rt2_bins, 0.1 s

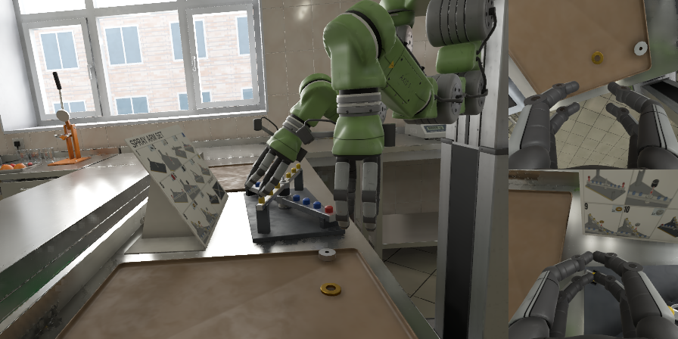R 561 259 129, 61 7 -79, 10 -99 -1, 0, tips 18 -6 146, 18 6 146, -18 7 146, -18 -7 145. L 400 528 147, 0 0 -100, -37 -93 0, 41, tips 19 28 146, 18 -29 146, -18 -29 146, -18 29 146. Base. Camera 537 1016 327, 3 -98 -20, -100 -2 -7

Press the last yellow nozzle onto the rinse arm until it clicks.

0 128 127 137 128 128 128 247 128 122 129 128 134 129 128 134 129 128 122 129 132 126 117 128 128 131 166 128 128 128 128 128 128 128 128 128 128 128 128 128 128 128
